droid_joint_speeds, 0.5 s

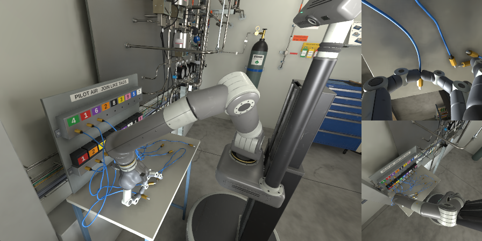R joints -79 41 -43 95 -132 -79 -38, 417 382 764, -11 -17 -98, -2 -98 17, 0, tips 0 -15 158, 30 109 168, 0 7 160, -30 107 170. Torso joints 561. Camera 97 750 1353, 36 -82 -45, -90 -43 6

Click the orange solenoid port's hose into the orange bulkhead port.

[-0.15, -0.12, -0.09, 0.05, -0.09, -0.12, 0.23, 1.00, 0.000, 0.000, 0.000, 0.000, -0.020, 0.010, 0.000, 0.000, 0.000, 0.000, -0.010, 0.006, 0.000]
